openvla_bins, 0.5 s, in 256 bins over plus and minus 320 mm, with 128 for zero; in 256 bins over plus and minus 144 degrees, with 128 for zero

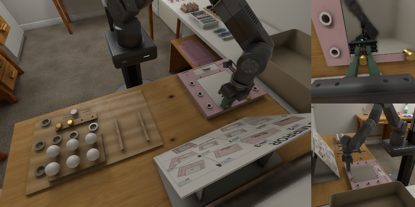R 299 2 619, 3 59 81, 93 -32 20, 22. Base. Camera 553, -3 -59 -81

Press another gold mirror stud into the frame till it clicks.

128 128 129 128 128 128 95 128 128 128
